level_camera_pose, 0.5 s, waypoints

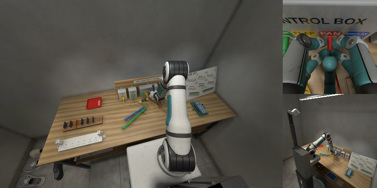R 111 819 710, -19 69 70, 71 59 -39, 19, tips 0 -22 146, 19 -6 146, 5 8 144, 12 -17 93, -8 -2 143. Base. Head -14 49. Camera 878, 0 75 66, 100 0 0
R528705428481569570571559461019t500500500i500500500m500500500r500500500l500500500 B500500500 E500500

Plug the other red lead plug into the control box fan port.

R528705426481568570570559461014m494493495l509504494
